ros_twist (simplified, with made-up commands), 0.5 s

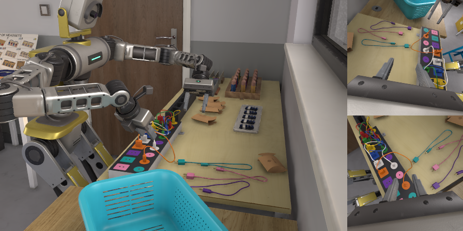R 381 -216 891, 22 56 -80, 92 -38 -1, 37. L 490 33 904, -3 -73 -68, -100 3 0, 60. Base. Camera 699 -1176 1320, -22 91 -34, 97 23 0

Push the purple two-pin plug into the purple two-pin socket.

right_twist: {linear: {x: 0.137, y: -0.090, z: -0.078}, angular: {x: -0.68, y: 0.60, z: -1.09}}
right_gripper: {position: 0.037}
left_twist: {linear: {x: 0.022, y: 0.005, z: -0.007}, angular: {x: -0.02, y: 0.00, z: -0.01}}
left_gripper: {position: 0.060}
cmd_vel: {linear: {x: 0.000, y: 0.000}, angular: {z: 0.000}}
